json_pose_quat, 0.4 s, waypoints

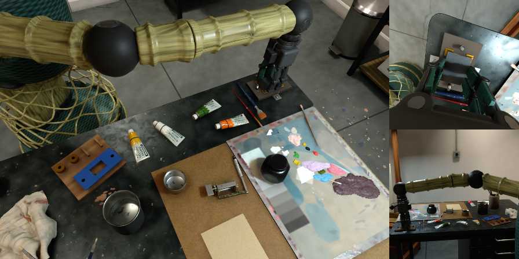R 904 140 739, -6 -5 -100, 73 -68 -1, 49. Base. Camera 930 -573 1430, -21 52 -83, 92 39 1
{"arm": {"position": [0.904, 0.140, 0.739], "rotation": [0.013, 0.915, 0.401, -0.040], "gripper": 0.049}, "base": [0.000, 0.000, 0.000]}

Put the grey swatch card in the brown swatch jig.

{"arm": {"position": [0.903, 0.141, 0.733], "gripper": 0.046}}
